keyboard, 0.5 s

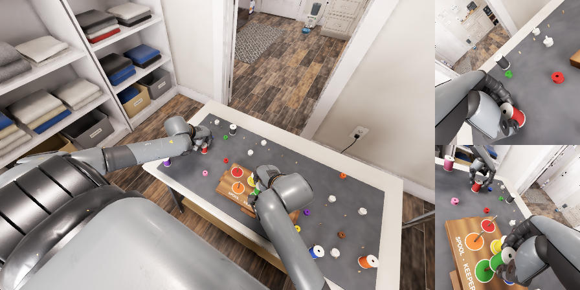R 146 593 271, -1 100 -1, -7 1 100, 24, tips 16 26 124, 25 66 125, 6 66 124, -14 43 56. L -61 670 505, 1 100 0, -65 1 -76, 25, tips 17 -26 123, 25 -66 124, 6 -67 124, -13 -40 61. Camera 724, 0 80 61, 100 0 0

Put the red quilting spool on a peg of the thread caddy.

R> f5 s1 x15 thumb 1 0 -1 L> x14 ring 0 -1 -2
